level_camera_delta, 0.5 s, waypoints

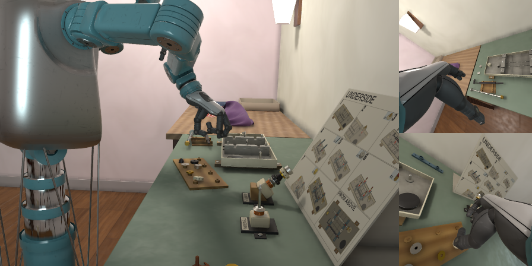R 38 213 998, 1 100 1, 84 0 -54, 21, tips 17 22 106, 17 72 107, 6 44 74. L -95 -16 1360, 0 100 0, -72 0 -70, 96, tips 15 12 123, 21 -106 124, 4 -106 125. Base. Camera 332, 0 19 98, 100 -2 0

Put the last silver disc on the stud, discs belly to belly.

R430540570500515501499t500500500i500500500m500500500 L500500500500500500500 B500500500
